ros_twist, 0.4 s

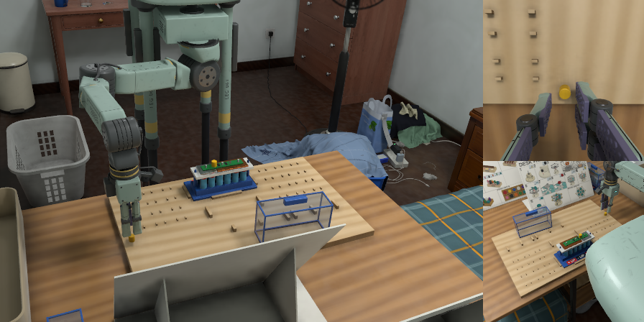R 733 -311 69, 0 0 -100, 100 5 0, 26. Base. Camera 1686 -408 833, -79 31 -53, 34 94 4

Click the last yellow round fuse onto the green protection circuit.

twist: {linear: {x: 0.005, y: -0.002, z: -0.048}, angular: {x: 0.00, y: 0.00, z: 0.00}}
gripper: {position: 0.026}
cmd_vel: {linear: {x: 0.000, y: 0.000}, angular: {z: 0.000}}
